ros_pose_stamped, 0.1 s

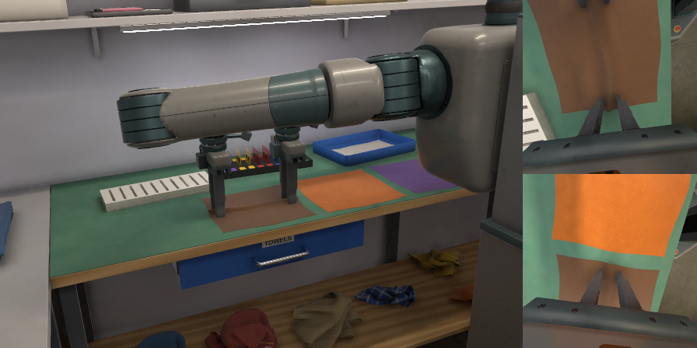R 468 256 13, 0 0 -100, -100 3 0, 31. L 475 457 13, 0 1 -100, -100 3 0, 31. Base. Camera -659 789 534, 87 -35 -34, -39 -92 -4
right_pose: {position: {x: 0.4676, y: 0.2560, z: 0.0132}, orientation: {x: 0.696, y: -0.718, z: 0.001, w: 0.002}}
right_gripper: {position: 0.0315}
left_pose: {position: {x: 0.4751, y: 0.4572, z: 0.0132}, orientation: {x: -0.695, y: 0.719, z: 0.002, w: 0.002}}
left_gripper: {position: 0.0307}
base: {forward: 0.0000, left: 0.0000, turn_left: 0.000}

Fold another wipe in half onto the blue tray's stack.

right_pose: {position: {x: 0.4677, y: 0.2557, z: 0.0101}, orientation: {x: 0.696, y: -0.719, z: 0.001, w: 0.002}}
right_gripper: {position: 0.0308}
left_pose: {position: {x: 0.4751, y: 0.4574, z: 0.0104}, orientation: {x: -0.695, y: 0.719, z: 0.002, w: 0.001}}
left_gripper: {position: 0.0301}
base: {forward: -0.0001, left: 0.0001, turn_left: 0.000}
